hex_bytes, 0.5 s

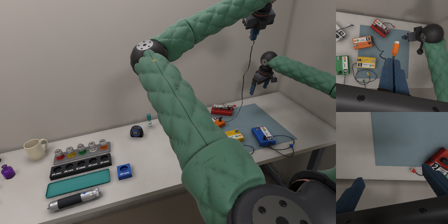R 486 686 1248, -8 97 22, -86 4 -51, 102. L 346 304 1028, 2 88 48, 99 -9 12, 1. Camera 845, -4 54 84, 100 8 0

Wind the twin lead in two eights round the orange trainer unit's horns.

800800800800800800119800800800800800800FF5
